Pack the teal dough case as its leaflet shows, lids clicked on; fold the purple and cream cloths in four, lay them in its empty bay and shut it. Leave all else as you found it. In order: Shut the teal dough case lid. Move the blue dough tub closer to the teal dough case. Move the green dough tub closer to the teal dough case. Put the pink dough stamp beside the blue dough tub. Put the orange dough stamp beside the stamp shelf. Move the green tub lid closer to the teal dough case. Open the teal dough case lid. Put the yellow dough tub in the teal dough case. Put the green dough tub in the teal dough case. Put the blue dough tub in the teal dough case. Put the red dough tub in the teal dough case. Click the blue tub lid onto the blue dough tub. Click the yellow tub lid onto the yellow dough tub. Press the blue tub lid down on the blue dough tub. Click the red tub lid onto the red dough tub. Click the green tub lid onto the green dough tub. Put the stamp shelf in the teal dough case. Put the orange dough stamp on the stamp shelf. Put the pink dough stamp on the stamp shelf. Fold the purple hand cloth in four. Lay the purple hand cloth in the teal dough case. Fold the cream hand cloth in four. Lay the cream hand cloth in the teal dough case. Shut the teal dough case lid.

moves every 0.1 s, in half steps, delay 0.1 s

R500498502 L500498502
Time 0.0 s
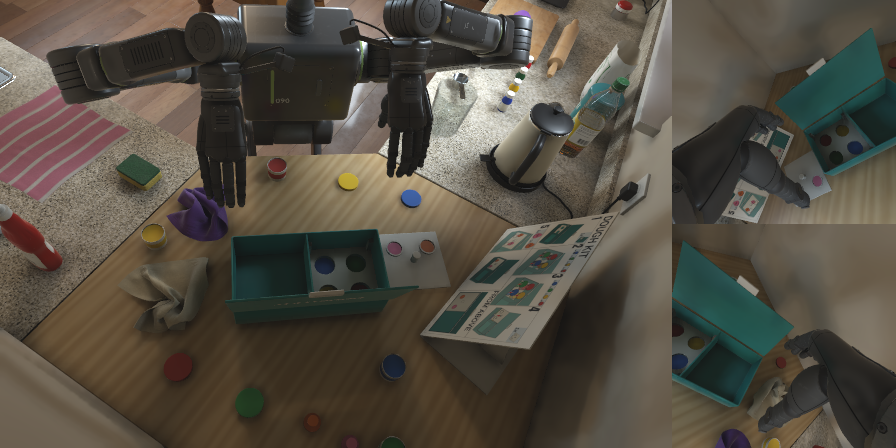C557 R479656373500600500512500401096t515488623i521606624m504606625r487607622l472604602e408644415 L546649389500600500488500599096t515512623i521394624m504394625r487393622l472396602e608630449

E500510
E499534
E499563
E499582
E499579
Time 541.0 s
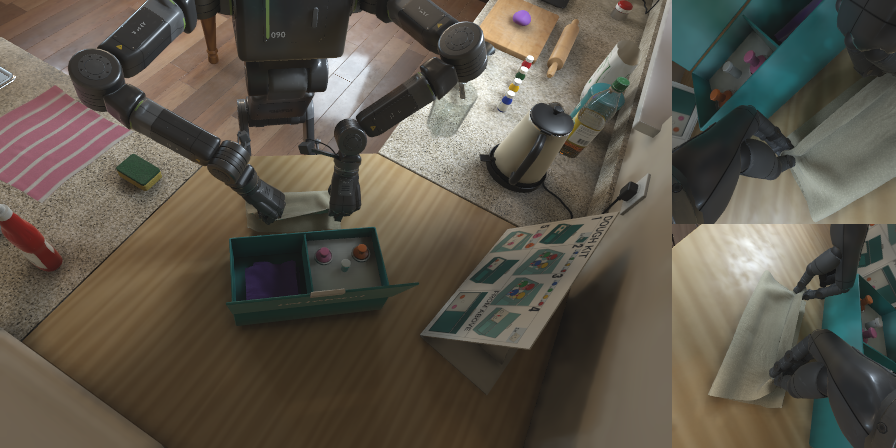C557 R487736404482598500598518495000t515544625i527548625m506551626r490543556l478542551e403663433 L531737409499598517497483598000t514464625i522451625m506454625r490457556l478458551e592643457

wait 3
L500498502
hold
hold
R500498502 L500498500
R500498502502498502500 L502500500
R500498500 L502500498
R502498498 L502502496
R502498496500498502500 L503502494500498500500
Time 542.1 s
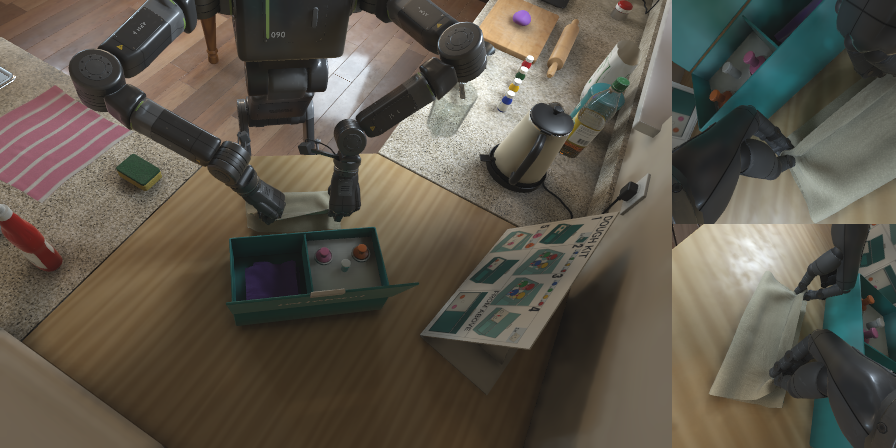C557 R487736404481598501598519496000t515544625i527548625m506551626r490543556l478542551e404663432 L531737409499598517497483598000t514464625i522451625m506454625r490457556l478458551e591644457

R502498496 L501504494
R502498496500498504500 L502504496
R500498496 L502504496
L502502498
L500500498500500498500
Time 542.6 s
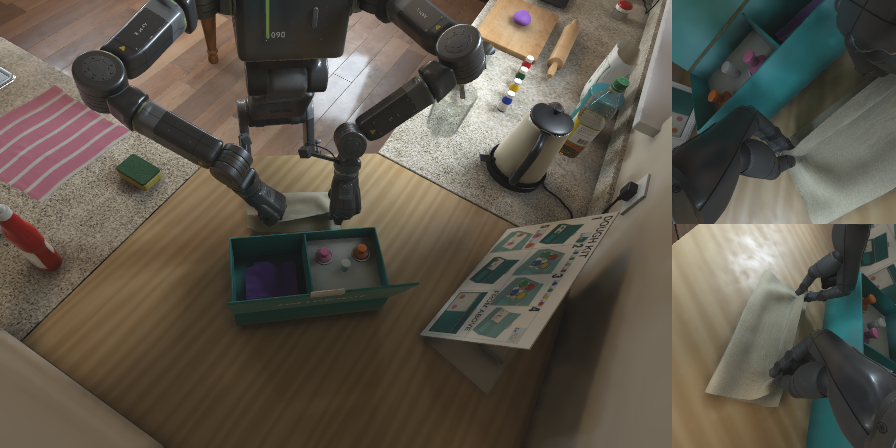C557 R487736402480598501598520497000t515544625i527548625m506551626r490543556l478542551e406663432 L532738407499598517496483598000t514464625i522451625m506454625r490457556l478458551e591645456

hold
hold
L502498502
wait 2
R500498502502500500500t503526488i493489495m499486492l500500501 L502496502t504471487i498513494m498510493r500500501l500501501
R498498502t502516494i495493497m500491495r500499502l500500503 Lt503480493i500507497m499504497r500501502l501502503
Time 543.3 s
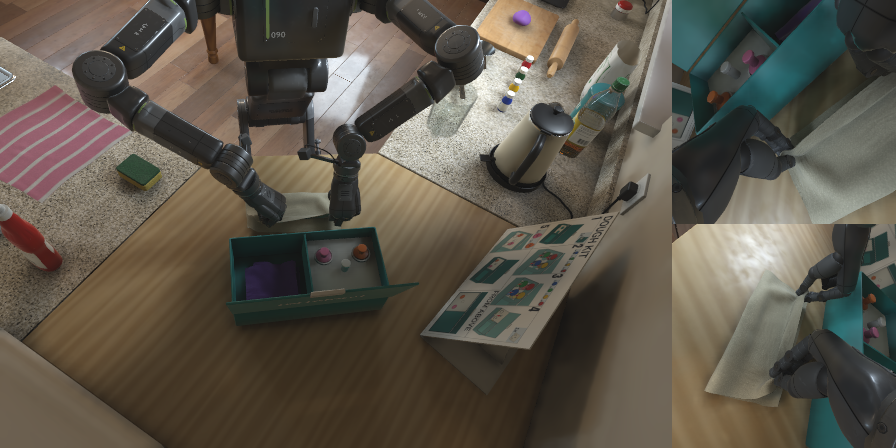C557 R487736402480598501598520497000t515544625i527548625m506551626r490543556l478542551e406663432 L532738407500598518496482598000t514464625i522451625m506454625r490457556l478458551e590645456

R496496502t500498499i498504500m500503498r500498507l501498507 L502494500t501496498i502491501m500491500r500502505l501502506
R496496502t500497500i499503500m499501499r500498505l501498504 Lt500496499i500496500m500493500r500502508l501502507
R496494503t499491500i499509500m499506499r500499503l500499502 L502494500t500503500i500490500m500488501r500502507
R496494503t500495500i498503499m500502499r500500502l500500502 L500494502t499503500i500496500m500493501r500501505l500500503
R496494503t500492500i499507500m500507500r500500502 Lt500508500i500493500m500492500
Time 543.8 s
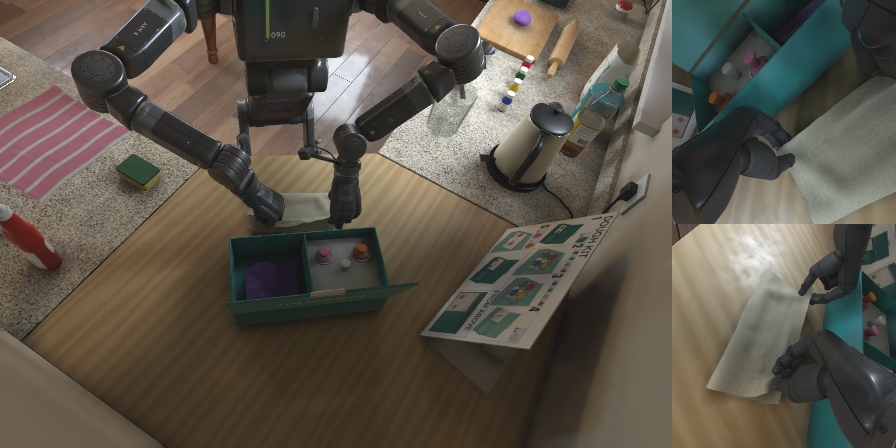C557 R486736402480598501598521497003t515538624i524556626m506556625r490541562l478540556e405663432 L532738406500598518496482598004t515462625i524443625m506443625r490460565l479461558e590645456

R496496502t500497500i500502500m500502500r500500502 L500496502t500502500i500499500m500499500
R496496502t500493500i500506500m500507500r500500502l500500501 L500496502t500507500i500494500m500495500
R496496502t500490500i500510500m500510500r500500502 L502494500t500510500i500490500m500491500
Rt500485500i500515500m500515500r500500502 Lt500515500i500485500m500485500
Rt500488500i500513500m500512500l501499501 Lt500512500
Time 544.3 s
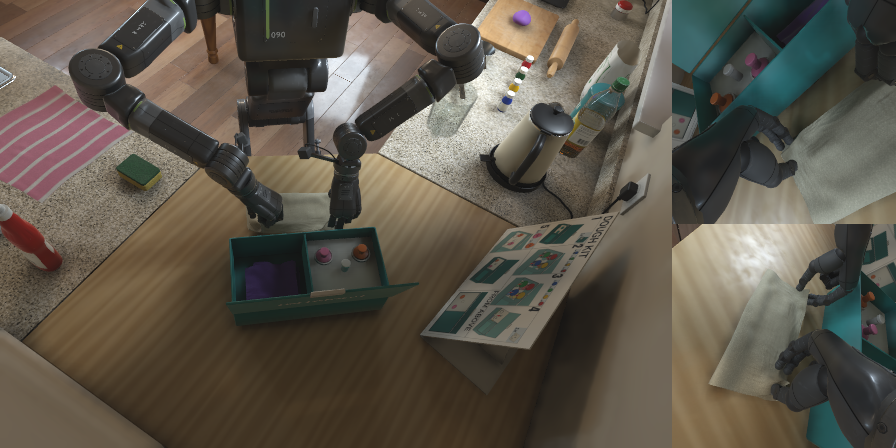C557 R485735402480598501598520497024t515527624i523566625m506567625r490541565l478540558e404663432 L532737406500598518496482598025t515473624i524433626m506433625r490460566l478461559e590644456

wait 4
R500498502
hold
hold
R502494504498498500500 L500490502498500502500
R502488504498498498500 L502482502496502502500
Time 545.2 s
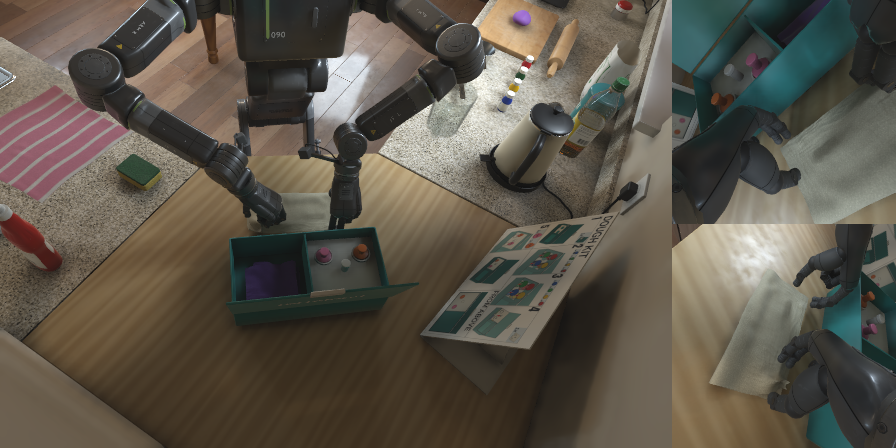C557 R485735402479598501598521497044t515518624i523577625m506576625r490540566l479539559e404663432 L532737406500598518496482598044t515483624i524424626m506424625r490460566l478461559e590644456

R501480506499498494500 L504472500494504501500e507482507
R503474506499498492500t500499500m500501500 L506466503492508501500e513474512
R507476509499496492500 L509460505490514501500
R513480512499494492500t500498500i500501500m500502500 L517460508490522501500
R520484515499494490500m500501500 L527462511492528501500
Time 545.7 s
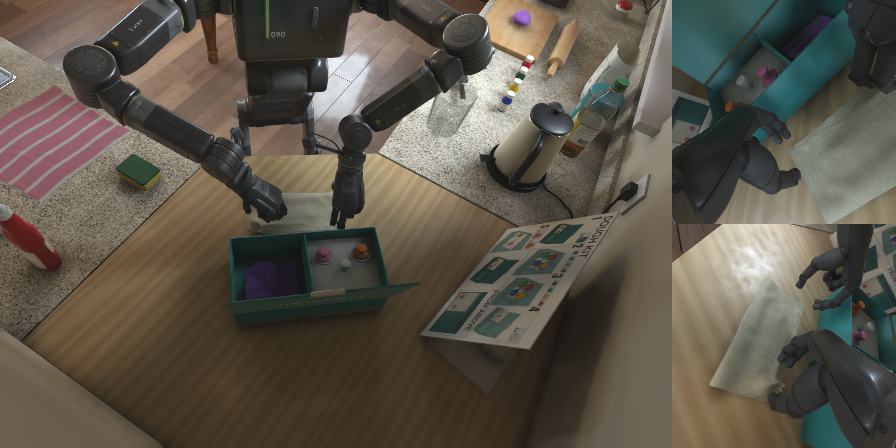C557 R486731403484599500599516499045t515517624i523577625m506577625r490540566l479539559e402662434 L533730406500599512502488599044t515483624i524424626m506424625r490460566l478461559e593640459

R524486515499494490500t500498500i500502500m500502500e502498498 L536466516494532501500
R528488516501494490500m500501500 L542468519494532503500e560492550
R530490516501494492500m500501500 L546470522492532503500e564504554
R530492516499494492500 L546472522492532501500e562502556
R528496516499494492500 L546474520494532501500e554502555
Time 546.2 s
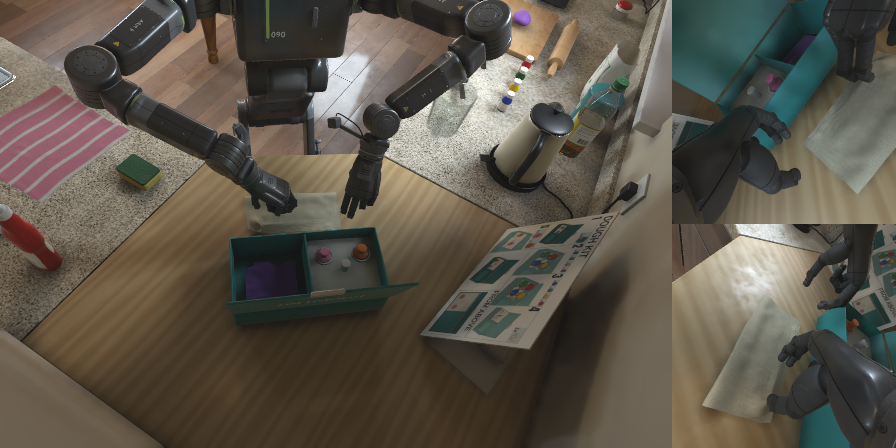C557 R492729406492600499600508504049t515515624i523579625m506579625r490540566l479539559e402662433 L542723409501600505528495596044t515483624i524424626m506424625r490460566l478461559e605637469

R525498513501494492500 L544474519496532502500e548502554
R523500513501496494500 L544474517498532502500e546510554
R523500513500496496500 L544474517498532500500e542512551
R523502513500496496500 L546478516498532500500e536510549
R523502511501494494500 L546480518498532502500
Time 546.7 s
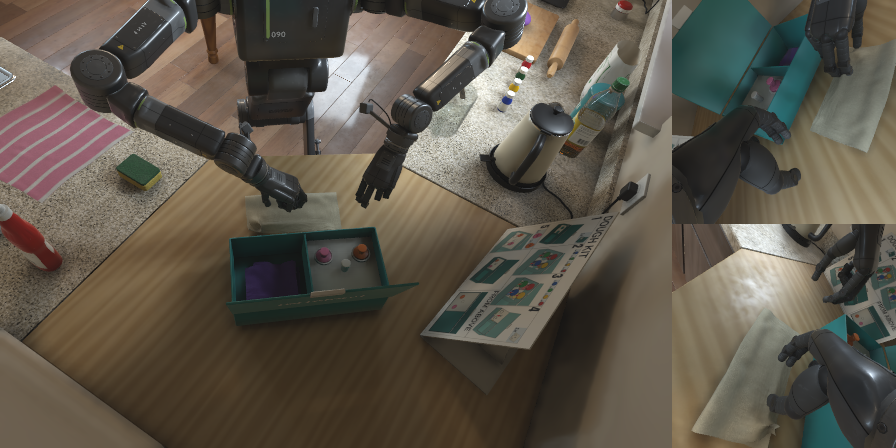C557 R498729409497600499600503508049t515515624i523579625m506579625r490540566l479539559e405664432 L552717413501600502551498586044t515483624i524424626m506424625r490460566l478461559e617638481

R521502511 L546480516498532502500
R519502510498496496500 L544478515498532502500
R517506510500496496500 L544480515498532500500
R515510510500496496500 L544482515500534500500
R513512508500496496500 L540482515500536500500
